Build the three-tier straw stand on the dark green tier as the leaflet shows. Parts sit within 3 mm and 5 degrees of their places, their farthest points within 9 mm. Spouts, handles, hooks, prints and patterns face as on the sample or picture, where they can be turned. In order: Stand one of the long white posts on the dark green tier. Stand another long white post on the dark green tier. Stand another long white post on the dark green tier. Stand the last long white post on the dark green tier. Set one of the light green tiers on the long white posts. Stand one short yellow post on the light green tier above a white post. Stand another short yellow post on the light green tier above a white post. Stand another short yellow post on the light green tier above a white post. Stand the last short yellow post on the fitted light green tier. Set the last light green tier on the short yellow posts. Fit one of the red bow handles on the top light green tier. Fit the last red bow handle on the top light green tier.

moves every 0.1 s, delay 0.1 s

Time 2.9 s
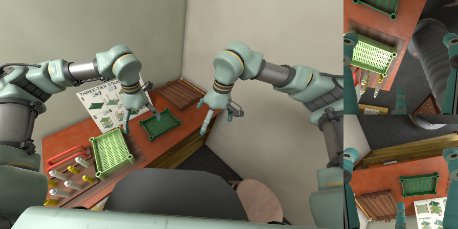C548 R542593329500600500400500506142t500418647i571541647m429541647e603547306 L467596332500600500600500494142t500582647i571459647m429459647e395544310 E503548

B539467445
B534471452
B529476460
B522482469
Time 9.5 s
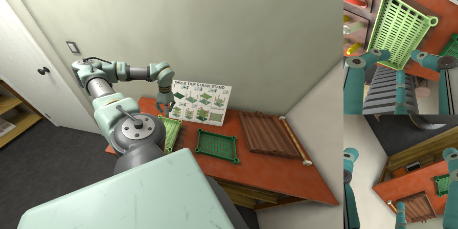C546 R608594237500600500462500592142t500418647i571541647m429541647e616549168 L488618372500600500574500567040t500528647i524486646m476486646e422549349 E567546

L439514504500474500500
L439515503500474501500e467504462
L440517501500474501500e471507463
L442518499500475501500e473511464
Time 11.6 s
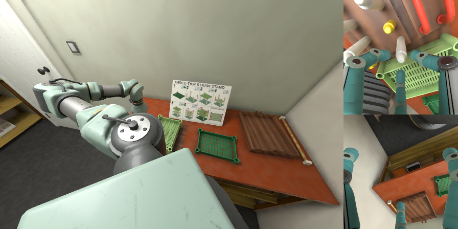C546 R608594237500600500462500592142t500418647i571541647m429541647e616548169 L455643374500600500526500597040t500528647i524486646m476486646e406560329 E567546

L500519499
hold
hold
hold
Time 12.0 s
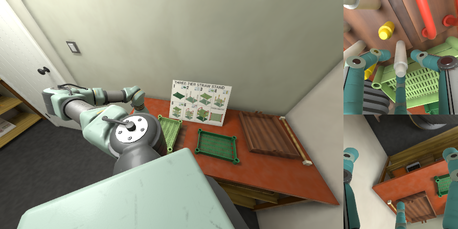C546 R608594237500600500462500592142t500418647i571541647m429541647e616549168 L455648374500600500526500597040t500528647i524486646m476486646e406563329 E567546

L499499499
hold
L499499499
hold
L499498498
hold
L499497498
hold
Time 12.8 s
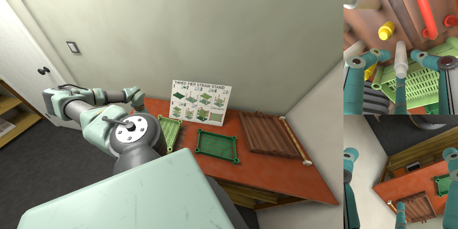C546 R608594237500600500462500592142t500418647i571541647m429541647e616549168 L454648374500600500526500597040t500528647i524486646m476486646e406563329 E567546

L499498498
hold
hold
Lt500491500i493504500m507504500
Lt500488500i490506500m510506500
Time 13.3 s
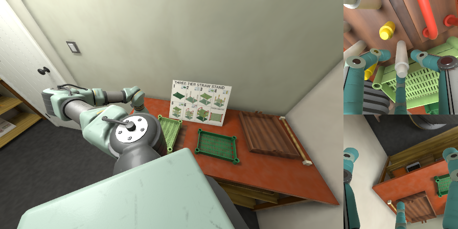C546 R608594237500600500462500592142t500418647i571541647m429541647e616549168 L454648373500600500526500597037t500526647i523487646m477487646e406563329 E567546

Lt500488500i490506500m510506500
Lt500496498i495503498m505503498
Lt500487493i483510490m517510490
Lt500477486i472516480m528516479
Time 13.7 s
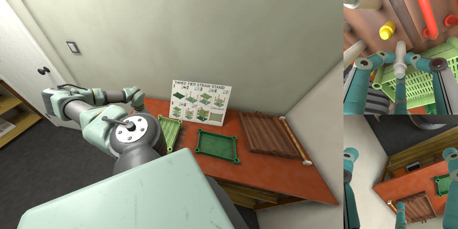C546 R608594237500600500462500592142t500418647i571541647m429541647e616549168 L454648373500600500526500597018t500517646i515491646m485492646e406563329 E567546

Lt500473483i468518474m533518474
Li468518474m533518474
L500494499
L500486499
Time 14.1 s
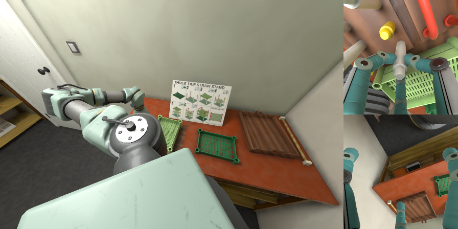C546 R608594237500600500462500592142t500418647i571541647m429541647e616549168 L454648373500600500526500597016t500515645i514492645m486492645e406563329 E567546

L500474499
L499460499e497479498
L504449498e497476498
L513441497e500474503
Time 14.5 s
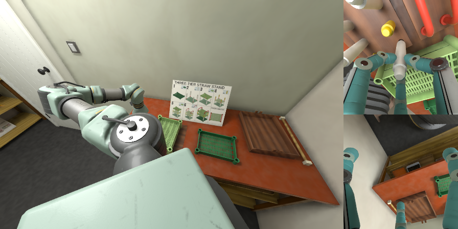C546 R608594237500600500462500592142t500418647i571541647m429541647e616549168 L454640374500600500526500597016t500515645i514492645m486492645e405557328 E567546

Re500499501 L529443495t500473483i467519472m534519471e508478513
L546453494t500472482i465520470m536520469e516485526
L560468493e527495539
L569480492e535501548
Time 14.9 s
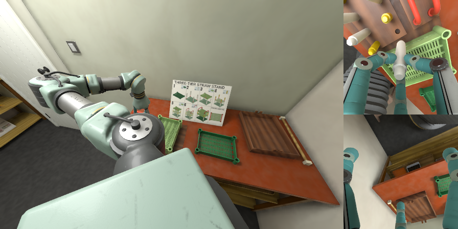C546 R608593237500600500462500592142t500418647i571541647m429541647e616548169 L464624373500600500526500597016t500514645i514492645m486492645e409552334 E567546

L573490492e544506552
L575495491e548507553
L575499490e555507553
L575500490e562504552
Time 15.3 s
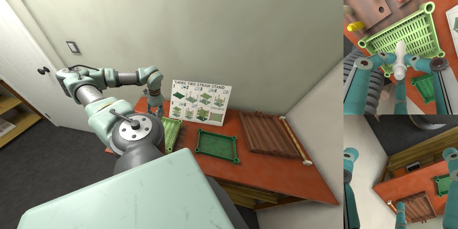C546 R608594237500600500462500592142t500418647i571541647m429541647e616548168 L485621371500600500526500597015t500514645i514492645m486492645e422553349 E567546

L575501490e567502549
L575501491e570501545
L575501491
L575501491
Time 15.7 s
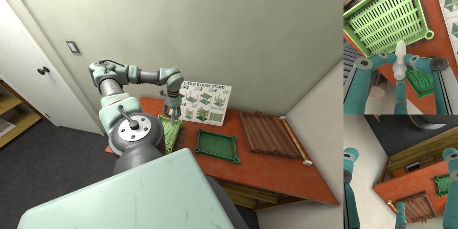C546 R608593237500600500462500592142t500418647i571541647m429541647e616548168 L508622368500600500526500597015t500514645i514492645m486492645e442554363 E567546

L575501491
L575501490
L576501490e581497520
L576501490e581496515
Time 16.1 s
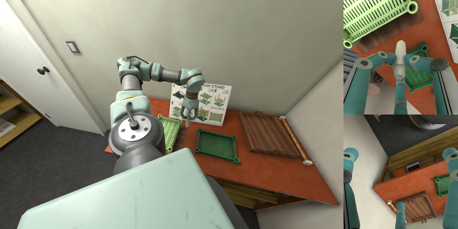C546 R608593237500600500462500592142t500418647i571541647m429541647e616548168 L531622366500600500526500597015t500514645i514492645m486492645e465553371 E567546

L576501491
L575501491
L575501491
L575501491
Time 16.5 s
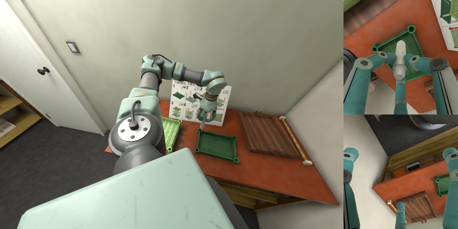C546 R608594237500600500462500592142t500418647i571541647m429541647e615548168 L557624363500600500526500597015t500514645i514492645m486492645e488553373 E567546

L575501490
L575501490
L575502490
L575504490
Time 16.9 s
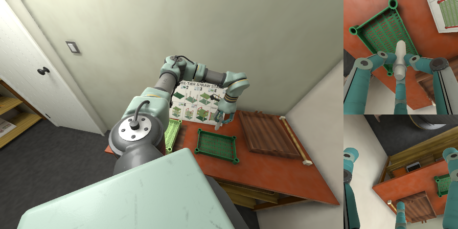C546 R607593237500600500462500592142t500418647i571541647m429541647e615548168 L580625361499600500526500597015t500514645i514492645m486492645e511554369 E567546

L571507491
L565511492
L551515493
L533519495
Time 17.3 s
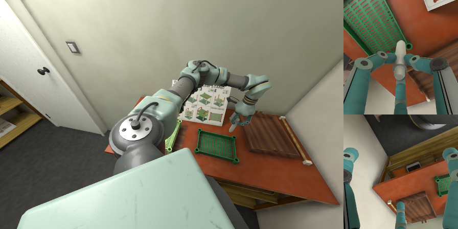C546 R607594237500600500462500592142t500418647i571541647m429541647e615548168 L601628359499600500526500597015t500514645i514492645m486492645e531557360 E567546

L517517497
L506512498
hold
hold
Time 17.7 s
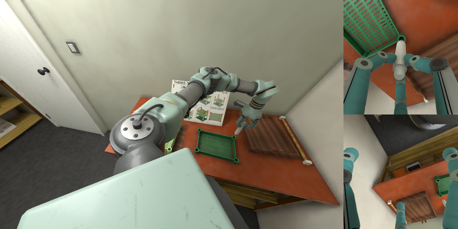C546 R607593237500600500462500592142t500418647i571541647m429541647e615548168 L605633358500600500526500597015t500514645i514492645m486492645e536560357 E567546

hold
hold
L500506498
L501514497
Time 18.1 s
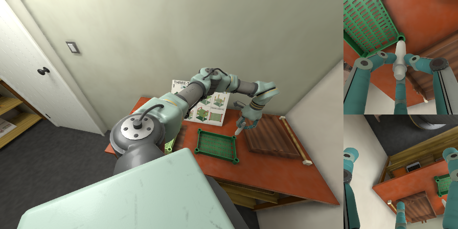C546 R607593237500600500462500592142t500418647i571541647m429541647e615548168 L606634358500600500526500597015t500514645i514492645m486492645e536560357 E567546

L501518497
L500518498
L500514499
L499512499
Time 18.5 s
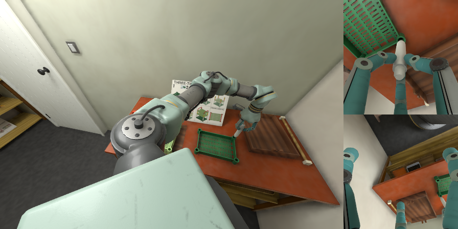C546 R607594237500600500462500592142t500418647i571541647m429541647e615548168 L606639358500600500526500597015t500514645i514492645m486492645e537563355 E567546

L498511500
L498511501
L498513502
L498514502
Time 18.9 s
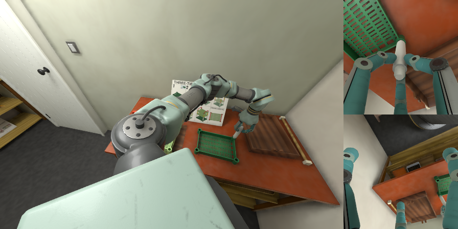C546 R607593237500600500462500592142t500418647i571541647m429541647e615548168 L606642358500600500526500597015t500514645i514492645m486492645e537565355 E567546

L496519502
L496521502
L496521502
L497518501
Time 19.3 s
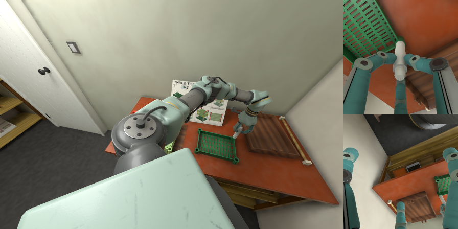C546 R608594237500600500462500592142t500418647i571541647m429541647e616548169 L607645360501600500526500597015t500514645i514492644m486492645e538567355 E567546

hold
hold
hold
L497511500t500478487i472516480m528516480
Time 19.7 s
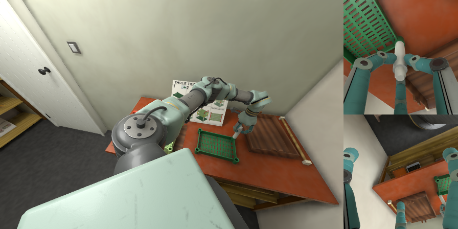C545 R608594237500600500462500592142t500418647i571541647m429541647e616548170 L608645360501600500525499597015t500514645i514492644m486492644e539568355 E567546

L498504499t500492496i489506495m511506495
L499501499t500501500i500500501m500500501
L499497499t500502500i501499500m499499500
L499490499t500503500i502499500m498499500
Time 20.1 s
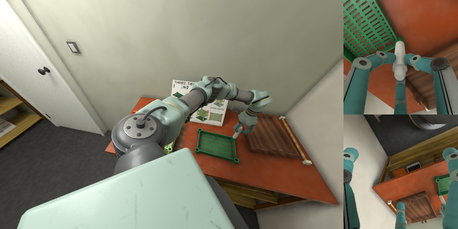C546 R608594237500600500462500592142t500418647i571541647m429541647e615548169 L607644359500600500526500597020t500517645i516490645m484491645e538567354 E567546

L498479499t500504500i502499500m497498500
L498463499500500500500t500509501i507496501m492496501
L495451500t500508501i507496501
L481450505t500506501i505497501
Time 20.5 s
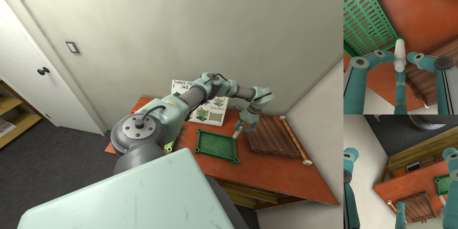C546 R607593237500600500462500592142t500418647i571541647m429541647e615548168 L606635359500600500526500597036t500526646i523487646m477487646e536562356 E567546

L464456511t500503501
L446469517
L434481521
L427490521
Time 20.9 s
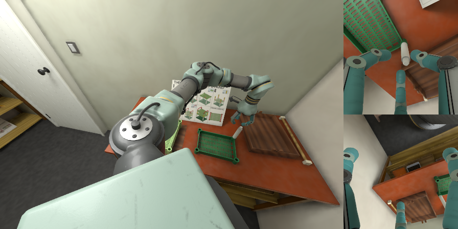C546 R607593237500600500462500592142t500418647i571541647m429541647e615548168 L591625364500600500526500597039t500528647i524486646m476486646e523555364 E567546

L424495520
L423497518
L422498516
L422499514
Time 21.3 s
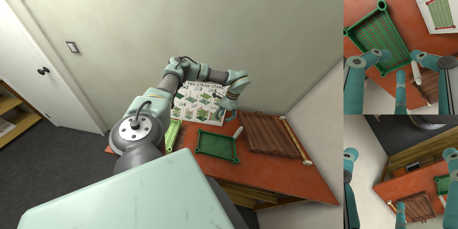C546 R607593237500600500462500592142t500418647i571541647m429541647e615548168 L568625370500600500526500597039t500528647i524486646m476486646e501554372 E567546

L422499511
L421499509
L421499507
L421499505
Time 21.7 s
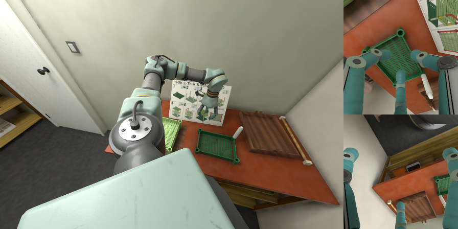C546 R608593237500600500462500592142t500418647i571541647m429541647e615548168 L544625374500600500526500597039t500528647i524486646m476486646e477554373 E567546

L421499503
L421499501
L420499499
L421499497e429501471
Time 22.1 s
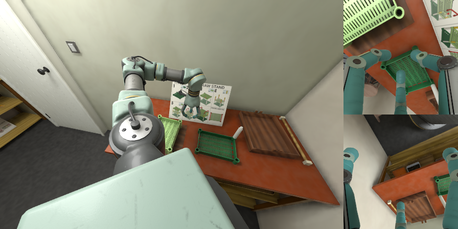C546 R608593237500600500462500592142t500418647i571541647m429541647e616548168 L523625375500600500526500597039t500528647i524486646m476486646e454554368 E567546

L421499494e430502466
L421499492e432502461
L421499489e433501456
L421500487e436499451
